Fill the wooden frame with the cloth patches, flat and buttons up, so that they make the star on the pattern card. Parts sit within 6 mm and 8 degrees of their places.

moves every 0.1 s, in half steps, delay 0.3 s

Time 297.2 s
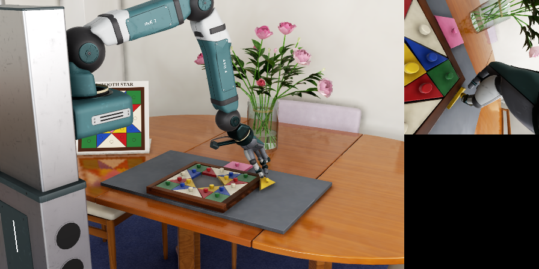C516 R549636622538590479547501588011t515529624i515565625m506544574e496504592

R494526499
R500530500
R500528500t500506500i501495500
R498518500
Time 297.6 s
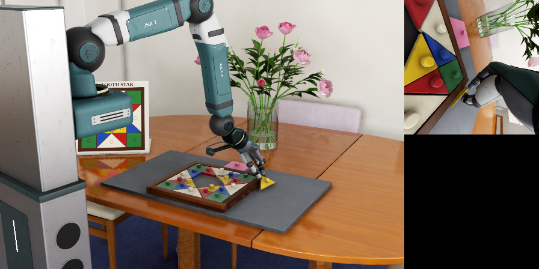C516 R547639622547586479539501592011t515529624i515565625m506544574e496507593

R496514499500500500500t500506500i501495500
Rt500499500i501494500
Rt500498500i501494500
Ri501493500
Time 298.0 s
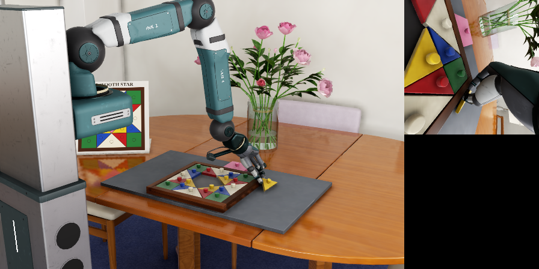C516 R547642622547586480540500592004t515534625i515562626m506544574e497510594

Ri501491499
R494510499t500501500i501491499
Rt500506499i501491497m500500499
Rt500509498i502489496m500500497
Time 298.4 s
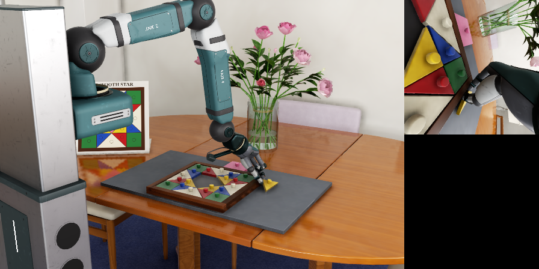C516 R547642622548586480540500592004t515532625i515559627m506544574e497511594

R492506499t500508498i502490496
R492488499498500502500m500500497
R494464499501504506500i501494498m500500497
R507444491512522516500m500500497
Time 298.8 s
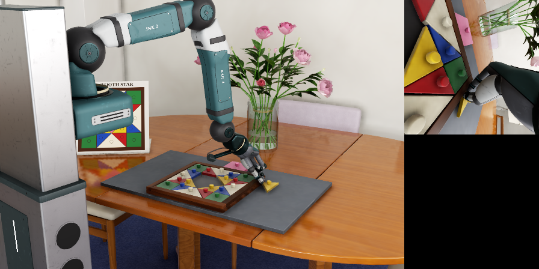C516 R548642621547586480540500592000t515539623i517553625m506544572e497511594

R524438483526546529500m500500497
R533454473535562538500t500500501i500501501m500500505
R534478471538570539500t500502501i500500501
R530508472533568538500
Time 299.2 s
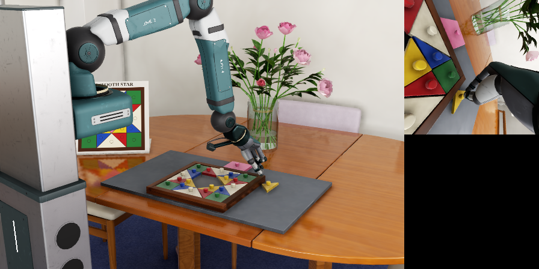C516 R548633620534592481554497584000t515539623i517550624m506544568e495500590

R525534474528558530500t500504500
R516548482517536518500t500503499i500496499
R507538491507514507500t500507497i501492497m500500497
Rt501504498i501494498
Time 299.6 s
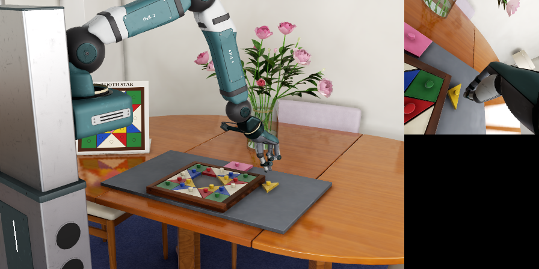C516 R553633615503600496587499550000t515540625i517552626m506544574e498500585

Rm500500497
Rt501504499m500500497
R498500502497494496500t500503499i500497499
R497496506493482491500t500497500i499505501m500500501
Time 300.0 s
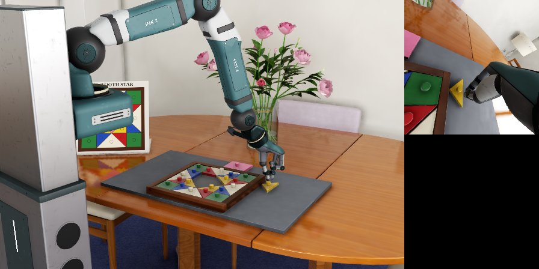C516 R554637614500600499590501544000t515540624i517551625m506544571e500504584

R493494509483466482500t500491500i499512500m500499504
R491496511474452471500t500489500i498514500m500500505
R490500515469442464500
R486504518466440460500i499505500
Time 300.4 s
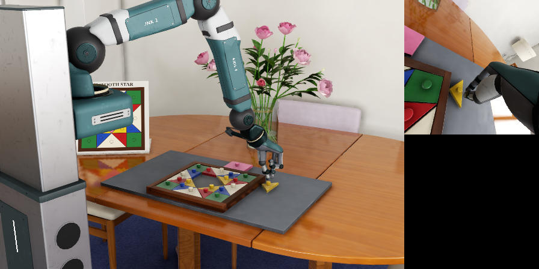C516 R553636615507600493584498555000t515537624i516555626m506544571e499503585

R488506516467444462500
R489508512471454468500
R493508509478466475500
R495508507486478484500
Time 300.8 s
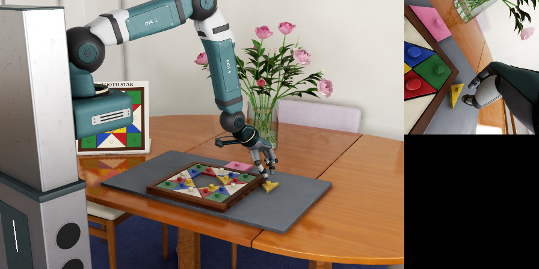C516 R552636617538590480553496585011t515528624i515565626m507544575e498505589

R497508505493488491500
hold
hold
hold
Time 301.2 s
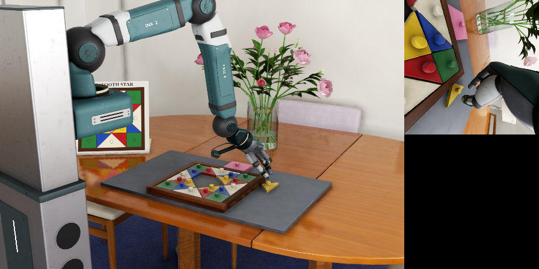C516 R552636619554582478537501593011t515528624i515565626m507544575e497507591

R500516500
R500530500498500500500
R500534500
R498528500t500504500i501494500
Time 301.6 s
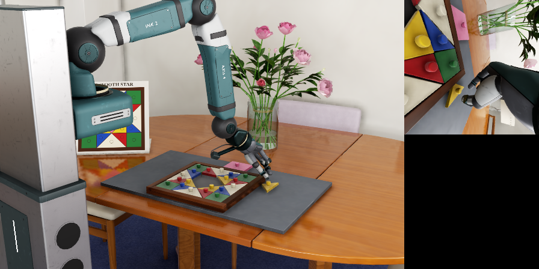C516 R552638619554581478537500593011t515528624i515565626m507544575e498508591

R498516500
R500510500500500500500t500504500i501494500
Rt500504500i501494500
Rt500499500i500497500
